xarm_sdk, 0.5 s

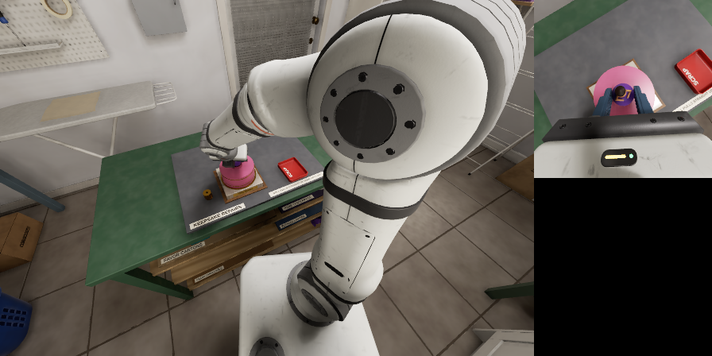R 468 225 138, 54 -7 -84, -11 -99 0, 38. Camera -1 145 603, 62 -5 -78, -7 -100 0
arm.set_servo_cartesian([467.5, 225.0, 137.6, 179.8, -33.0, -6.4])
arm.set_gripper_position(293)

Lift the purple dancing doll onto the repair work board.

arm.set_servo_cartesian([467.7, 225.3, 155.5, 179.8, -33.1, -6.5])
arm.set_gripper_position(1)
